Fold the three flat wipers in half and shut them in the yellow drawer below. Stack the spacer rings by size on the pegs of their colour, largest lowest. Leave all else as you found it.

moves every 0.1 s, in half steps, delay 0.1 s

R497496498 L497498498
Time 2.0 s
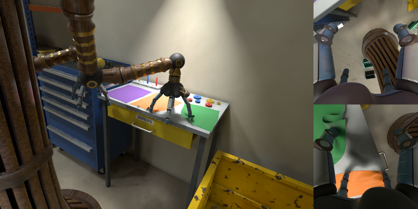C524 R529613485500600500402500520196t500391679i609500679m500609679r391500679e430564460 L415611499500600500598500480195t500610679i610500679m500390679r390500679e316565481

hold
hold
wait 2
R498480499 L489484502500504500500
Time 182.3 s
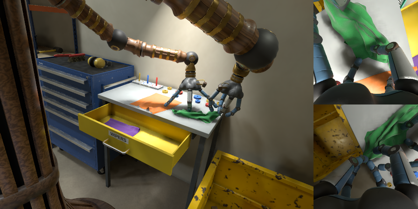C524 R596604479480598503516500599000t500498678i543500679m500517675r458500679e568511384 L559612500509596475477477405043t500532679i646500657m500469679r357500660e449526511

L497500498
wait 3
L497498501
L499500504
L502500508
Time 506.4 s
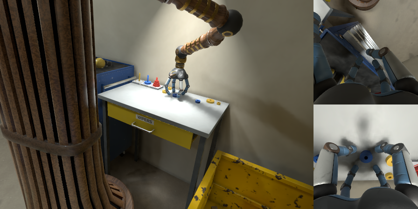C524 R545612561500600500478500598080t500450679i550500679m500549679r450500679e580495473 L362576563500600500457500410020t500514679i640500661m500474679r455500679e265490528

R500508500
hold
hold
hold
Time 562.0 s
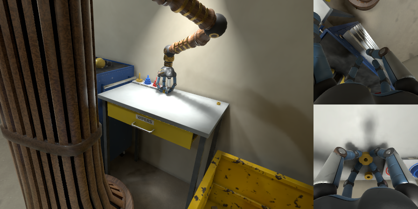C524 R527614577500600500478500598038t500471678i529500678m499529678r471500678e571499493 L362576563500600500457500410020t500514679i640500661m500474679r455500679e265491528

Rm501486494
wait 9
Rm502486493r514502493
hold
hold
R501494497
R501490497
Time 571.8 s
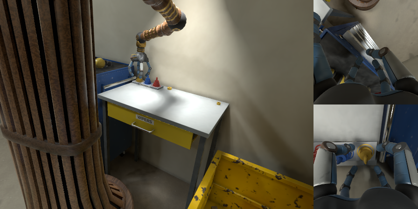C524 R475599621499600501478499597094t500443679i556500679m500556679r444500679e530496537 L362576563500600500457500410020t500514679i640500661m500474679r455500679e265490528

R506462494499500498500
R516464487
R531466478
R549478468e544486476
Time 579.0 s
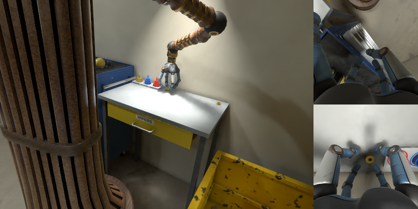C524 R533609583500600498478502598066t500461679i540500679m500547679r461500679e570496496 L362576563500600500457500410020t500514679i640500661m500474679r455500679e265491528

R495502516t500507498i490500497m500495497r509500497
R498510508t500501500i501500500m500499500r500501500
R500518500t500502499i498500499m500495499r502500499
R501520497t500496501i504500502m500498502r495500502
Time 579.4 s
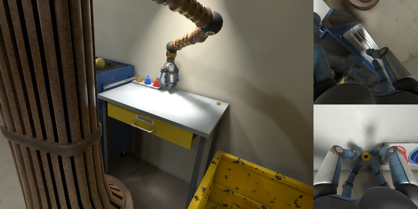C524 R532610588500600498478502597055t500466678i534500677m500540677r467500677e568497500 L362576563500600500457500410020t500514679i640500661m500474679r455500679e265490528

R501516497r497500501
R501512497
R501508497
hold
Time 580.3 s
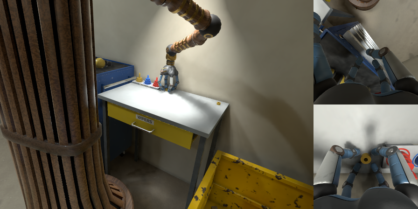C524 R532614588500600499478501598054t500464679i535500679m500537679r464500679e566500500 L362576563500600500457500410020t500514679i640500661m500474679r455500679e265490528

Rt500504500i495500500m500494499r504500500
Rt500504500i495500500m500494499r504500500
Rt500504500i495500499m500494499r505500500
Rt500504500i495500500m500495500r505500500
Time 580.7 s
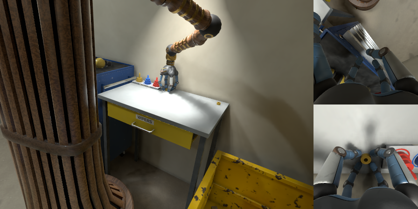C524 R531614587500600499478501598042t500469679i529500679m500531679r469500679e567500500 L362576563500600500457500410020t500514679i640500661m500474679r455500679e265490528

R502500499t500504500i495500500m500496500r505500500
Rt500504500i495500500m500496500r505500500
Rt500504500i499500500m500495500r505500500
Rt500504500m501500500r501500500
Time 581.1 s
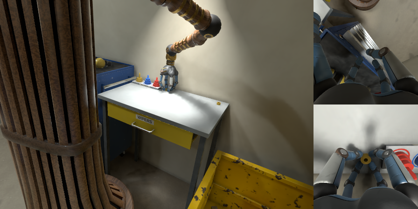C524 R531614588500600499478501598032t500475679i525500680m500526679r474500679e567500500 L362576563500600500457500410020t500514679i640500661m500474679r455500679e265490528

Rt500502499i495500498m500496498r504500498
Rt500505497i488500495m500491495r509500495
Rt500508495i483500492m500485493r515500493
Rt500509495m500484492r515500492
Ri484501492m500485493
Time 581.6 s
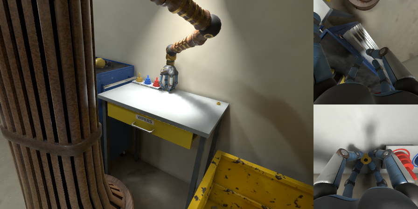C524 R531614588500600499478501598029t500476678i524500679m500525679r476500679e566500500 L362576563500600500457500410020t500514679i640500661m500474679r455500679e265490528

Rr514500493
hold
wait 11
R501496497
R501490497
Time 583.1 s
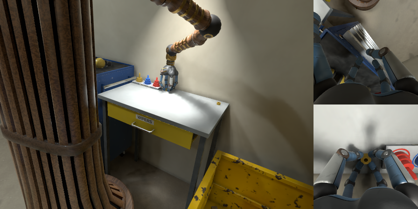C524 R532614588500600499478501598028t500477678i524499679m500525678r476500678e566500500 L362576563500600500457500410020t500514679i640500661m500474679r455500679e265490528

R501484497
R501478497e503486505
R499472498e505480504
R499466498i484502492m498485493r513499494
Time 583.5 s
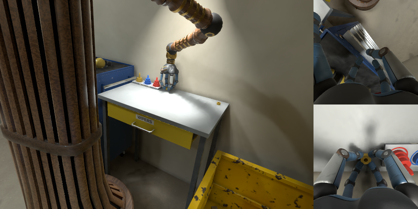C524 R532612587500600499478501598028t500477678i524499679m500525678r476500678e568498500 L362576563500600500457500410020t500514679i640500661m500474679r455500679e265491528

R499464498
R495458498
R486446503
R476434506e502466512
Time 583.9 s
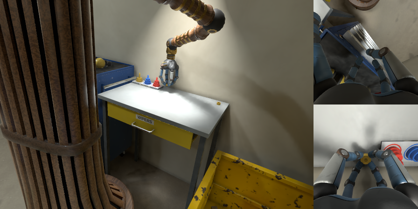C524 R531602588500600499478501598028t500477678i524500679m499525679r476500679e569494499 L362576563500600500457500410020t500514679i640500661m500474679r455500679e265490528

R467436514503500501500e497466523
R457446522
R448464529m501485493r515500493
R439480534
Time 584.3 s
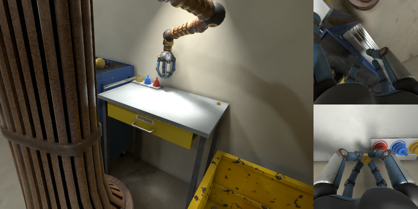C524 R523590592500600501478499598028t500477678i524500679m499525679r476500679e569487502 L362576563500600500457500410020t500514679i640500661m500474679r455500679e265490528

R434492537e457502558
R432496538e454502558
R432498538e452506554
R434498537e450510553
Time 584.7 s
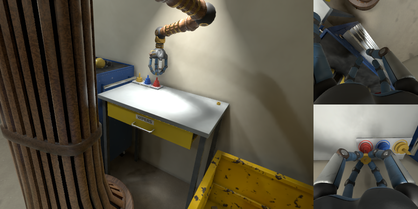C524 R508588601500600500478500598028t500477678i524500679m500525679r476500679e561487514 L362576563500600500457500410020t500514679i640500661m500474679r455500679e265490528

R434498537e447508553
R434498537e444508552
R432498538e442508548
R434500537e440508548
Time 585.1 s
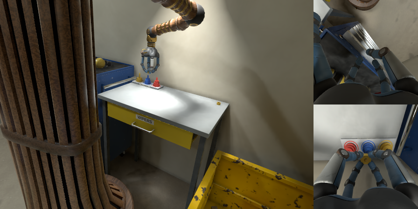C524 R493589610500600500478500598028t500477678i524500679m500525679r476500679e550488525 L362576563500600500457500410020t500514679i640500661m500474679r455500679e265490528

R434502537e438510544
R438506537e435512543
R449508528e445510533
R465506520
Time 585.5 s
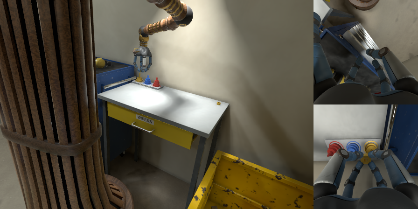C524 R479590619500600500478500598028t500477678i524500679m500525679r476500679e537490535 L362576563500600500457500410020t500514679i640500661m500474679r455500679e265491528

R484502509
hold
R501496497
hold
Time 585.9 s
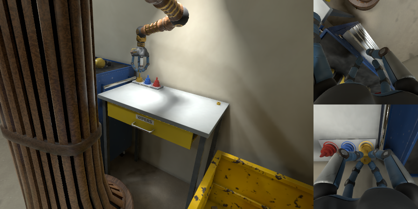C524 R475591621500600500478500598028t500477678i524500679m500525679r476500679e532491537 L362576563500600500457500410020t500514679i640500661m500474679r455500679e265490528

hold
hold
R501500497
R501504497
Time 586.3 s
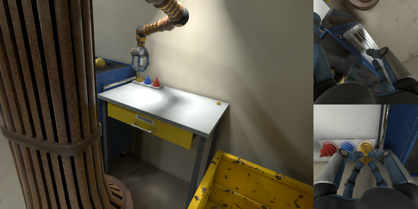C524 R475591621500600500478500598028t500477678i524500679m500525679r476500679e532491537 L362576563500600500457500410020t500514679i640500661m500474679r455500679e265491528

R503508496
R503510496
R501510497
R501510497
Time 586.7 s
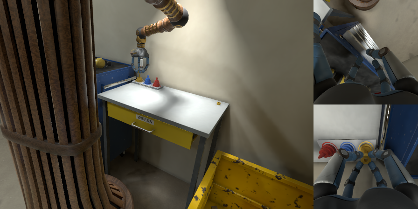C524 R475593621500600500478500598028t500477678i524500679m500525679r476500679e532492537 L362576563500600500457500410020t500514679i640500661m500474679r455500679e265490528

R501510497
R501508497
R501508497
R501508497
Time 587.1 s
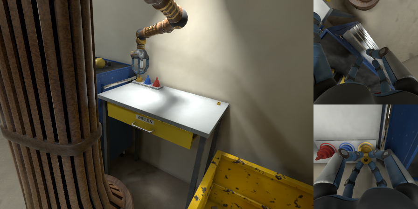C524 R475596621500600500478500598028t500477678i524500679m500525679r476500679e531493537 L362576563500600500457500410020t500514679i640500661m500474679r455500679e265490528

R501510497
R503510496
R503510496
R503508496
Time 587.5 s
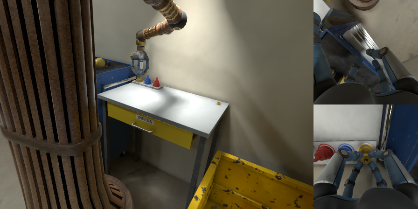C524 R475598621500600500478500598028t500477678i524500679m500525679r476500679e530495537 L362576563500600500457500410020t500514679i640500661m500474679r455500679e265490528

R501508497t500508496m499485492r514501492
R501510497
R501510497e488502507
R501508497
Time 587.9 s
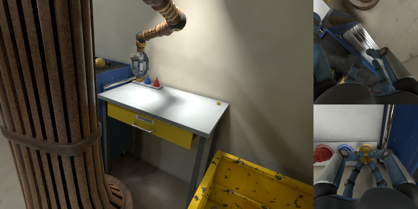C524 R475601621500600500478500598028t500477678i524500679m499524679r476500678e529497537 L362576563500600500457500410020t500514679i640500661m500474679r455500679e265490528

R501508497
R503510496
R503506496
hold
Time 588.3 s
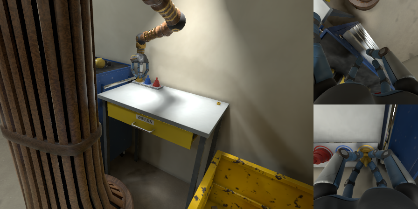C524 R475603621500600500478500598028t500477678i524500679m499524679r476500678e528497537 L362576563500600500457500410020t500514679i640500661m500474679r455500679e265491528

hold
Rt500506497i488501494m500488494r511500495
Rt500502499i496500498m500496498r504500498
Rt500499500i501500500m500501500r499500500
Rt500499500i501500500m500501500r499500500
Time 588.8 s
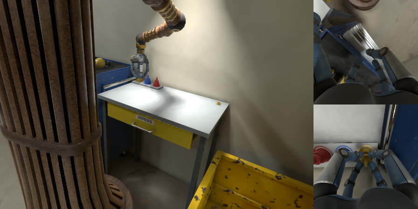C524 R475603621500600500478500598029t500476678i524500679m499525679r475500678e528497537 L362576563500600500457500410020t500514679i640500661m500474679r455500679e265490528

Rt500498500i502500500m500501500r499500500
Rt500498500i502500500m500502500r498500500
Rt500494500i507500500m500506500r494500500
Rt500493500i508500500m500507500r493500500
hold
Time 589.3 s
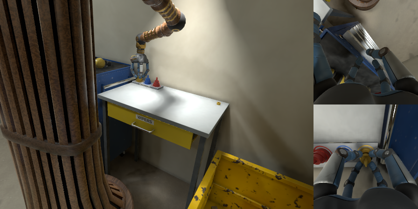C524 R475603621500600500478500598037t500472678i528500679m499528679r472500679e528497537 L362576563500600500457500410020t500514679i640500661m500474679r455500679e265491528

hold
hold
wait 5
R502490499t500501500i496500499m501497499r503500499
R502482499t500504499i492500497m501492497r507500497
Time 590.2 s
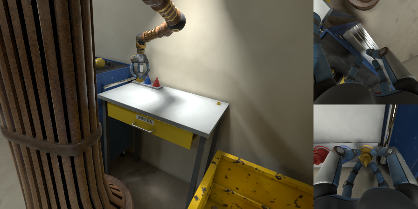C524 R475603621500600500478500598047t500467678i534500679m499534679r466500679e528497537 L362576563500600500457500410020t500514679i640500661m500474679r455500679e265491528

R501474497t500501500i497500499m500497499r502500499
R502470495t500499501i502500501m500502501r498500501
R503464496
R504460495
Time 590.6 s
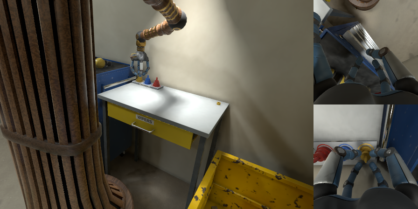C524 R475598621500600501478499598042t500468678i530500678m500530678r469500678e530495537 L362576563500600500457500410020t500514679i640500661m500474679r455500679e265490528

R515456489e514474501
R529456482498500501500
R547472469
R563490460
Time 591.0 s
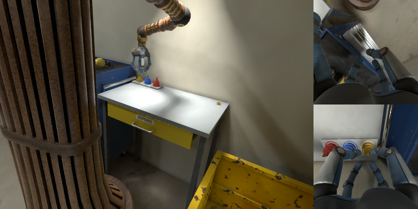C524 R478589619500600500478500598046t500467679i532500679m500533679r468500679e535490535 L362576563500600500457500410020t500514679i640500661m500474679r455500679e265490528

R571498456e555496460
R570500454e552492462
R569500455e548496459
R568500457e546500456
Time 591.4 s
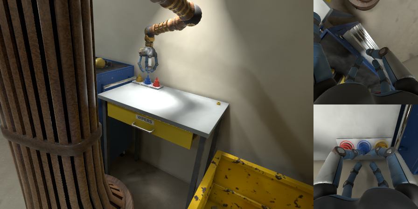C524 R493588610500600500478500598046t500467679i533500679m500533679r467500679e549488526 L362576563500600500457500410020t500514679i640500661m500474679r455500679e265491528

R570500457e545500454
R571500456e542500456
R571498456e541496454
R570500457e537494456
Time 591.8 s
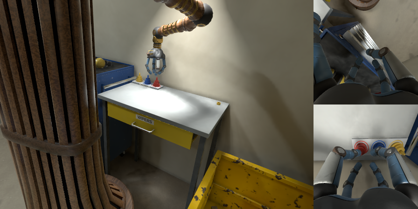C524 R508589601500600500478500598046t500467679i533500679m500533679r467500679e560488515 L362576563500600500457500410020t500514679i640500661m500474679r455500679e265490528

R570502457e537494452
R569504455e534498451
R570504457e532500450
R570506457e528502452
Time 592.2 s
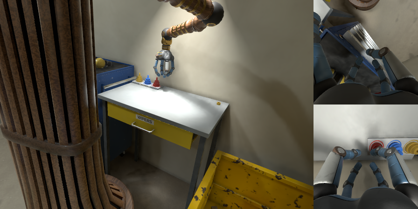C524 R523589592500600500478500598046t500467679i533500679m500533679r467500679e569486503 L362576563500600500457500410020t500514679i640500661m500474679r455500679e265490528

R569508455e527500453
R569508455e526498451
R570508457e524496452
R570508457
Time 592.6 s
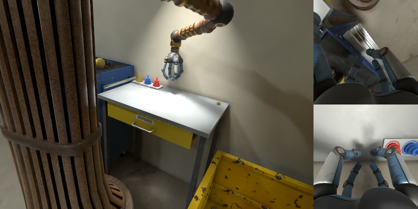C524 R538591582500600500478500598046t500467679i533500679m500533679r467500679e576486491 L362576563500600500457500410020t500514679i640500661m500474679r455500679e265490528

R569508455
R570506457
R568506457e515496457
R568508457e513496458
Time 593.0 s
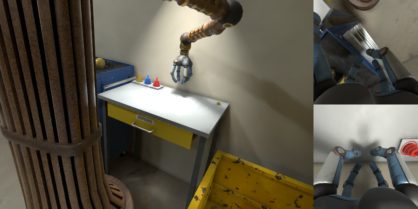C524 R553593573500600500478500598046t500467679i533500679m500533679r467500679e581486479 L362576563500600500457500410020t500514679i640500661m500474679r455500679e265491528

R568508457e512500456
R567508456e512498459
R567506456e510496460
R569506455e508500461
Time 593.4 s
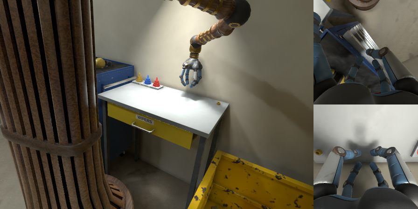C524 R569595564499600500478500598046t500467679i533500679m500533679r467500679e584485468 L362576563500600500457500410020t500514679i640500661m500474679r455500679e265491528

R567508456e506502462
R568508457e505504468
R568508457e504502470
R567508456e503502469
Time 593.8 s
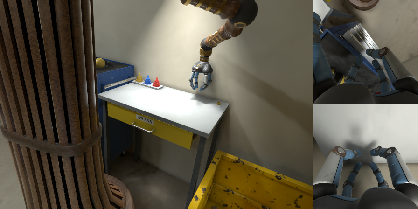C524 R584597554499600500478500598046t500467679i533500679m500533679r467500679e586484459 L362576563500600500457500410020t500514679i640500661m500474679r455500679e265491528

R567506456e502502471
R567506456e501504474
R566508458e501504477
R564510459e500504479
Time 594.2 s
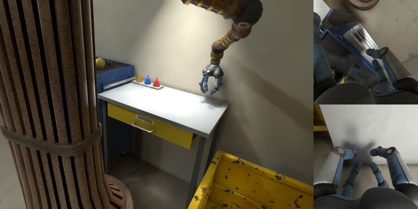C524 R599599545499600500478500598046t500467679i533500679m500533679r467500679e587485451 L362576563500600500457500410020t500514679i640500661m500474679r455500679e265490528

R559520467
R550530479
R535534492
R519532501
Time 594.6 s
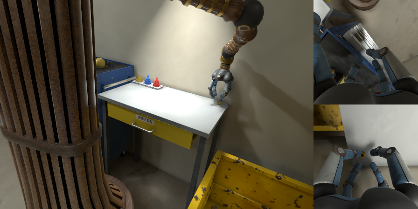C524 R612604538499600500478500598046t500467679i533500679m500533679r467500679e586488448 L362576563500600500457500410020t500514679i640500661m500474679r455500679e265491528

R508528502
R500526500
R497522499
R497516499
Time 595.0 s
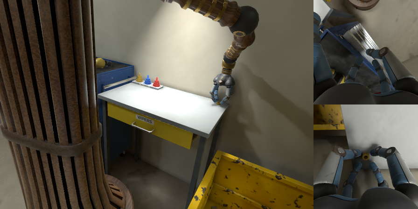C524 R615611539499600500478500598046t500467679i533500679m500533679r467500679e585493451 L363576563500600500457500410020t500514679i640500661m500474679r455500679e265491528

R497510499e498504513
R497508499
hold
hold
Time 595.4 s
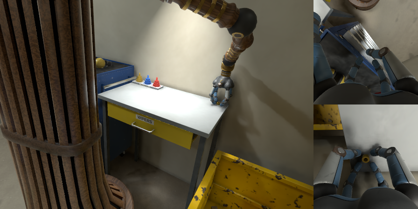C524 R615614539500600500478500598046t500467679i533500679m500533679r467500679e584494452 L362576563500600500457500410020t500514679i640500661m500474679r455500679e265490528

hold
Ri500501500
hold
hold
R496498497
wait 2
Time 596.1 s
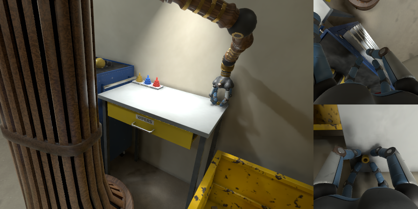C524 R615614539500600500478500598046t500467679i532500679m500533679r467500679e584494452 L362576563500600500457500410020t500514679i640500661m500474679r455500679e265490528

hold
Rt500505500i495500500m500495500r505500500
hold
Rt500506500i494500500m500494500r505500500
Rt500505500i494500500m500494500r505500500
Rt500505500i494500500m500494500r505500500
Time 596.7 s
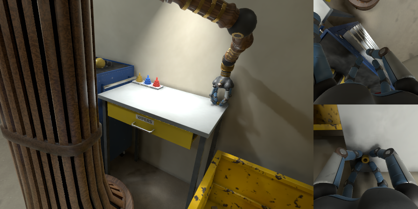C524 R615614539500600500478500598036t500473679i528500679m500528679r472500679e584494452 L362576563500600500457500410020t500514679i640500661m500474679r455500679e265490528

Rt500506500i494500500m500494500r505500500
Rt500505500i494500500m500494500r505500500
Rt500506500i494500500m500494500r505500500
Rt500500499i494500499m500493499r506500499
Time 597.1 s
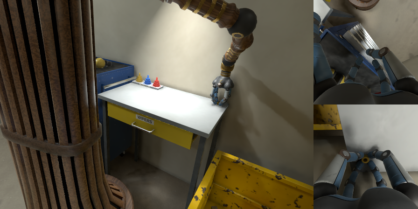C524 R615614539500600500478500598024t500479679i521500680m500523680r477500679e584494452 L362576563500600500457500410020t500514679i640500661m500474679r455500679e265490528

Rt500502499i497500499m500496498r502500499
Rt500505497i493500496m500492495r507500496
Rt500509496i488500493m500488493r511500494
R499500498t500511495i485499491m500485492r515500492
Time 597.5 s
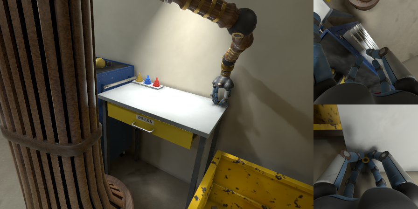C524 R615614539500600500478500598021t500480679i519501680m500521680r479500679e584494452 L362576563500600500457500410020t500514679i640500661m500474679r455500679e265490528

Rt500510495
hold
Ri486499493
hold
